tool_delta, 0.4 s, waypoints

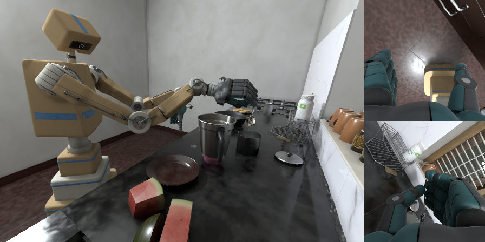R 332 128 766, 96 17 -21, 1 -81 -59, 0, tips 0 -11 179, 43 13 183, 14 13 183, -14 13 183, -43 13 183. L -19 436 1251, 0 100 0, 21 0 -98, 156, tips 0 97 180, 43 -93 183, 14 -93 183, -14 -93 183, -43 -93 183. Camera 1201, 1 31 95, 100 -3 0

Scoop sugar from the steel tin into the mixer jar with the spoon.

R460508488508518541500t500513494i500493497m500491496r500493497l500491496 L500501500500500500500
